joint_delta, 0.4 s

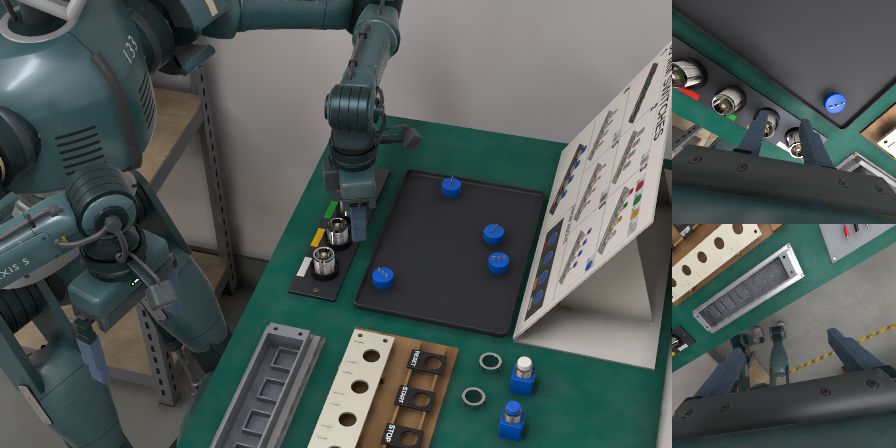R joints 107 59 -84 116 108 -104 60, 379 -243 240, 0 0 -100, 0 -100 0, 110. L joints 67 53 -71 122 78 -97 106, 379 200 66, 0 0 -100, 64 -77 0, 41. Torso joints 388. Base. Camera 1076 -783 1195, -44 58 -68, 82 57 -4

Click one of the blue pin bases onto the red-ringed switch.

L492623521431523539318500
